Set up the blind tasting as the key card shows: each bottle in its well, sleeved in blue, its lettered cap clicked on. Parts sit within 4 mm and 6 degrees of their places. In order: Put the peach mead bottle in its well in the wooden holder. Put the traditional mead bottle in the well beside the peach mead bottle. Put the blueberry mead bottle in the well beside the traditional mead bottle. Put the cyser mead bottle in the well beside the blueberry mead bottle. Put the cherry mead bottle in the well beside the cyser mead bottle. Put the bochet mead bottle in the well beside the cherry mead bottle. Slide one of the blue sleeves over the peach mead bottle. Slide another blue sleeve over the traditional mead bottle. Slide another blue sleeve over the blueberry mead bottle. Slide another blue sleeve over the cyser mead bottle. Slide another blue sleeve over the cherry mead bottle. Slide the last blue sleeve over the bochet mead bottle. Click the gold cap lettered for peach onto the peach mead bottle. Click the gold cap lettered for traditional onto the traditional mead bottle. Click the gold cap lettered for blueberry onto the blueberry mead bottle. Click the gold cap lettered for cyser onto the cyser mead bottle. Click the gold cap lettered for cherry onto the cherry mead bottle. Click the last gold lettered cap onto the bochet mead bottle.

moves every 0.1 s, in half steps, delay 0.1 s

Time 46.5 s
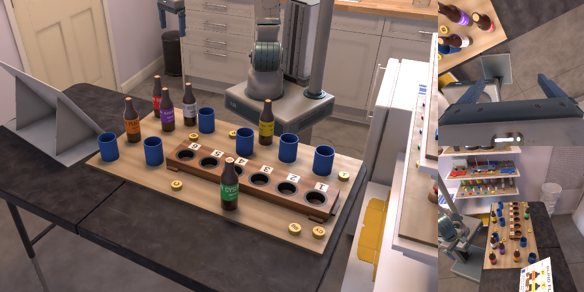C535 R453641632500600501434500575110e536575662

hold
B500500502
B500500509
B500500518
B500500529
B500500538
R500500497 B500500546
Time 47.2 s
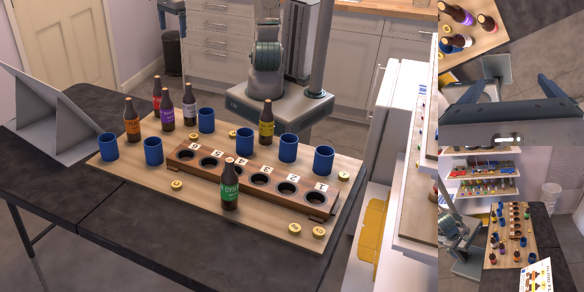C535 R454641626500600501430500571110e534575660

B500500554
B500500560
B500500567
B500500573
B500500578
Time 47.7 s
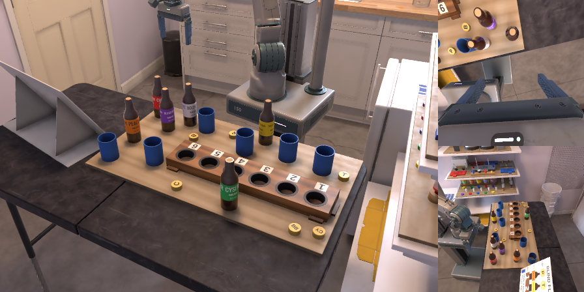C535 R459641606500600501417500555110e531575655

B500500582
B500500585
B500500588
R501500499 B500500589
B500500589
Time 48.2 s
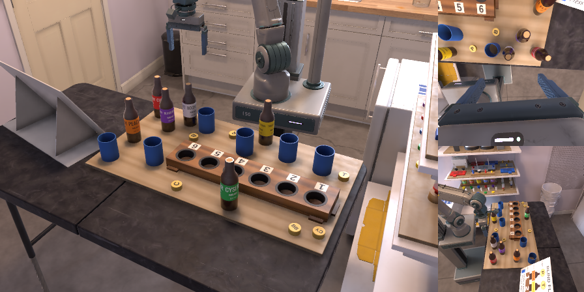C535 R474641580500600500404500528110e528575648

B500500588
B500500586
B500500583
B500500578
B500500573
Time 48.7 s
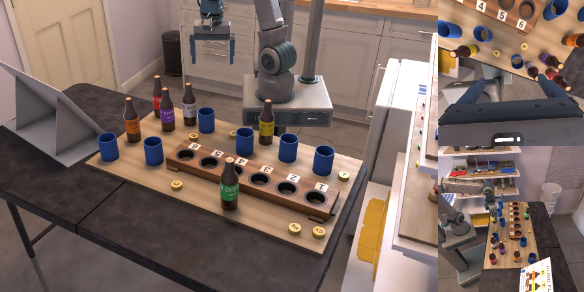C535 R496641559499600500400499498110e527575640

R499500501 B500500567
B500500561
B500500554
B500500546
B500500537
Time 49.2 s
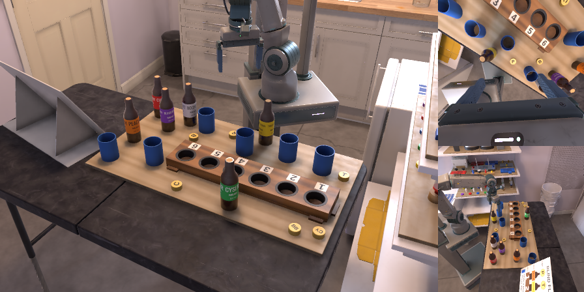C535 R516641548499600500403499477110e528575635

B500500527
B500500518
R497500500 B500500509
B501500498
B503500483
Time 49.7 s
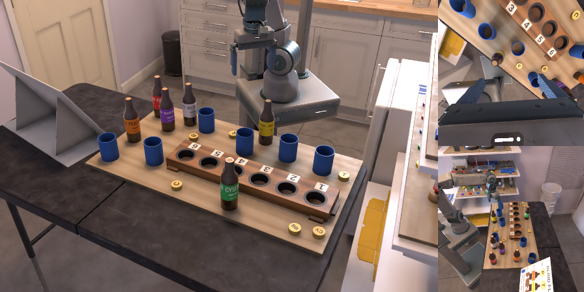C535 R523641546499600500405499469110e529575633

B505500466
R500500500 B508500451
R499500501 B510499439
R497500500 B511499430
B512499424
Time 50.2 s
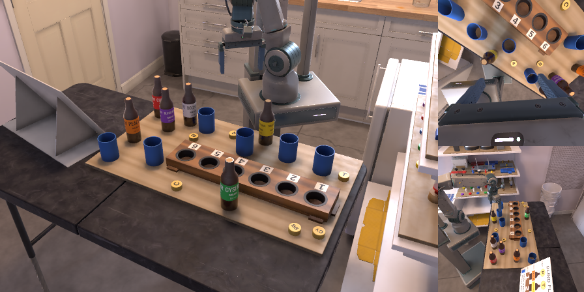C535 R510641548499600500401499484110e528575634

B513499423
B513499423
R500500500 B512499427
B511499434
B509499445
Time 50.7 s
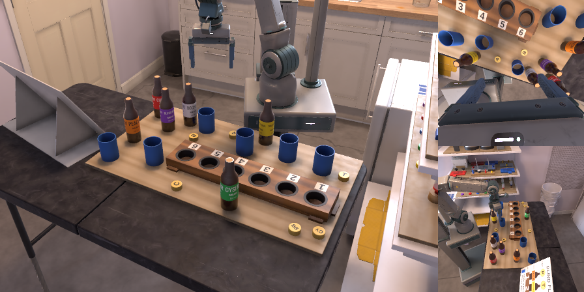C535 R487641557500600500401500510110e528575635

R501500499 B507500459
B505500474
B502500489
R501500499
hold
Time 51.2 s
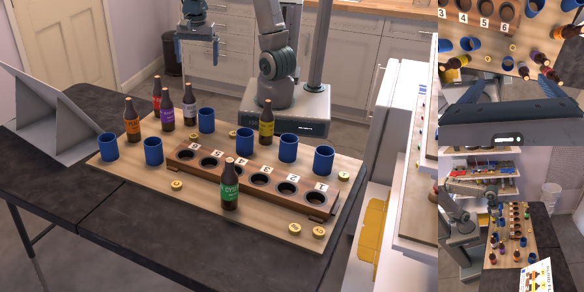C535 R479641562500600500402500521110e528575635

hold
hold
hold
hold
R480506497500502500500
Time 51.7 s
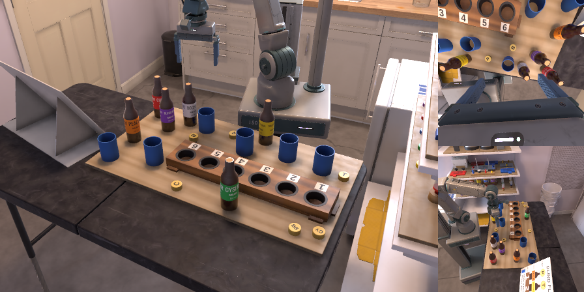C535 R479641562500600500402500521110e528575635

R459516493500506500500
R434524487500510500500e475500455
R417528484500512500500e443512466
R404532486500514500500
R398538486499516501460
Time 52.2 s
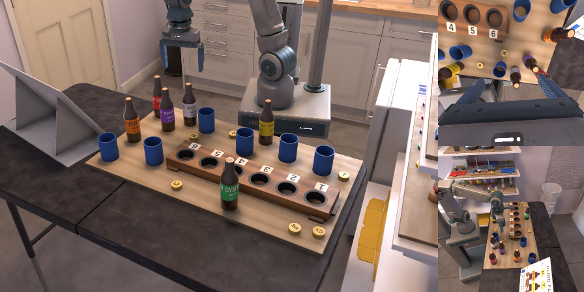C535 R463647559500600501404500529110e517577626

R395540483499516501460
R395540483499514501460
R395540483500514500474
R398538483500516500500
R405534484500514503500
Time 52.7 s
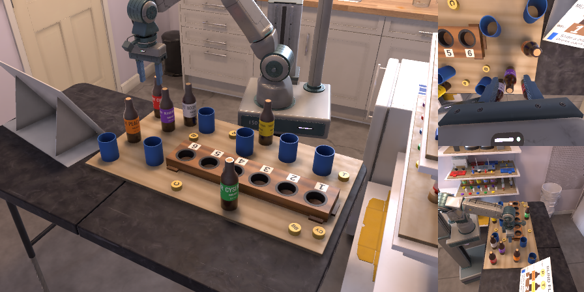C535 R436657555501600500409501541052e492591622

R415530486500512503500
R435524491499510501500
R453518493499508501500
R476508496
R493502499
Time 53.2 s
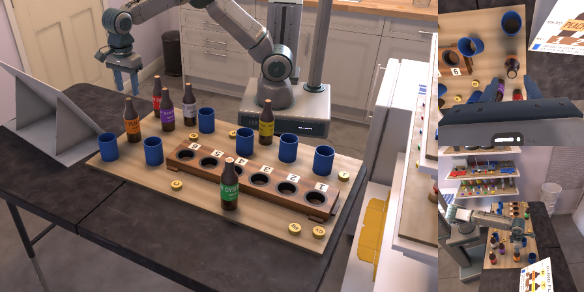C535 R421662552500600500412500548052e482600616

hold
hold
R500522500
R500544500e494506500
R499556501
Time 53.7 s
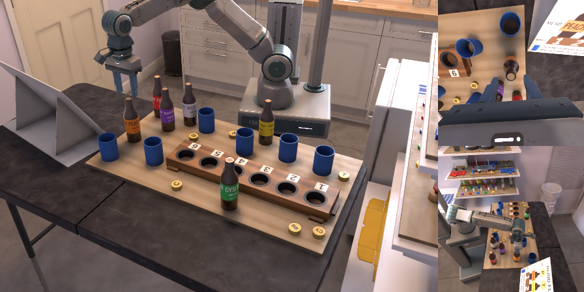C535 R421667552500600500412500548052e481601617

R500552500
R501542501
R501530501
R500514500
hold
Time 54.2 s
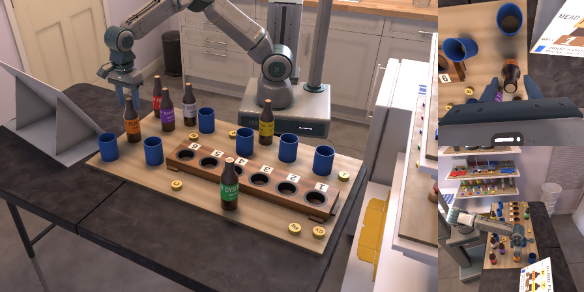C535 R421676552500600500412500548052e479603617

hold
R500500500500500500460
R500500500500500500460
R500500500500500500460
hold
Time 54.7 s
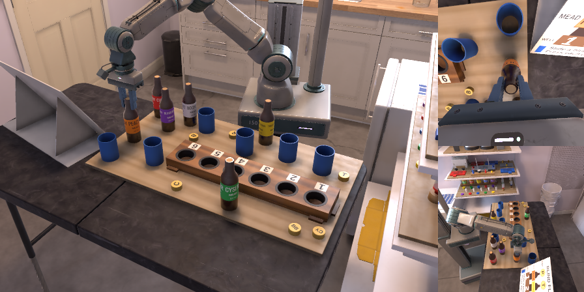C535 R421676552500600500412500548027e479603617

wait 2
R500478500
R503452497
R514424492500500500500
R528410483
R550414470
R568430458e542458480
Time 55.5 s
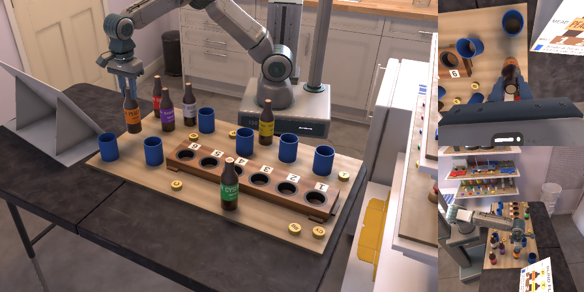C535 R425661550500600500412500548027e485598616

R586450448e545458480
R592464442e544462479
R595480442
R596490441
R599498441
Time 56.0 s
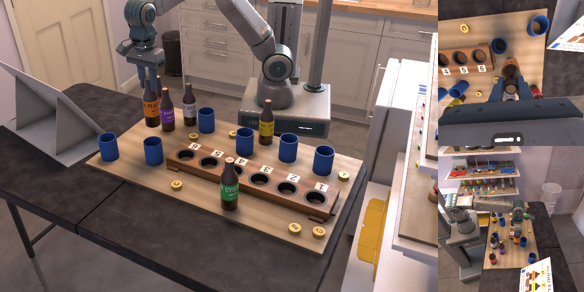C535 R447651536500600500412500548027e495589610

R599500441
R599502441e531482469
R598504439e528486466
R598506439e524490465
R596506441e521494462
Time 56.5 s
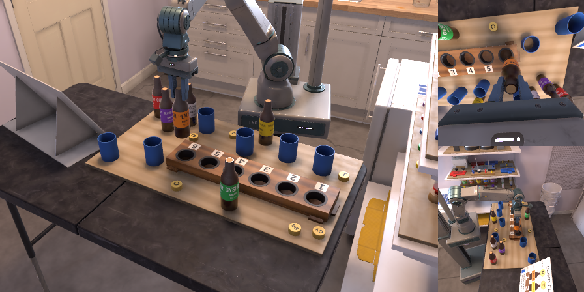C535 R472653521500600500412500548027e502585603

R598504442e520496460
R599504441e517498458
R599506441e516502453
R598506439e514506449
R598506439e514508446
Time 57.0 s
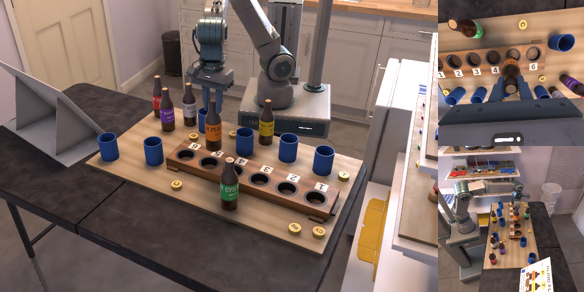C535 R497655506500600500412500548027e507585591

R596504441e516510442
R598506442e518514439
R598506442e520518438
R599506441e523520432
R598504439e527522431
